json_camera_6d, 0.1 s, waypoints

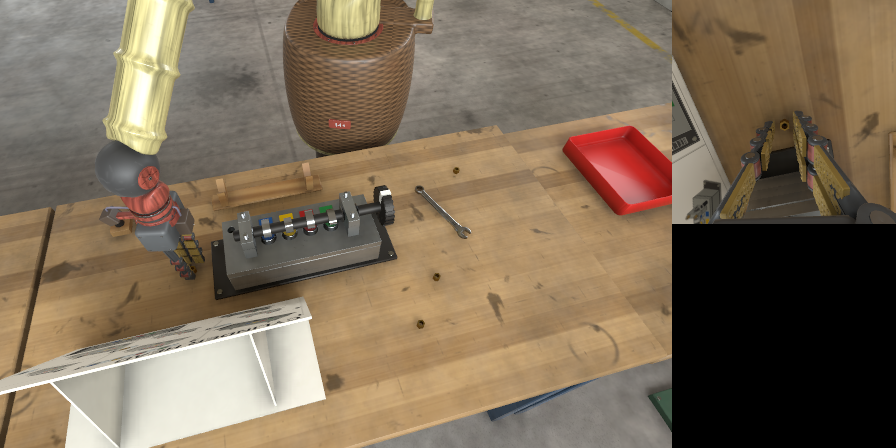R -295 82 772, 0 58 81, -5 -81 58, 26. Base. Camera 705, -1 -58 -82
{"arm": {"position": [-0.295, 0.082, 0.772], "rotation": [-0.999, 0.041, -0.027, -0.049, -0.813, 0.580], "gripper": 0.026}, "base": [0.000, 0.000, 0.000]}

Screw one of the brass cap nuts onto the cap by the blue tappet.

{"arm": {"position": [-0.296, 0.087, 0.780], "rotation": [-0.999, 0.041, -0.028, -0.050, -0.813, 0.581], "gripper": 0.000}, "base": [0.001, 0.000, 0.000]}
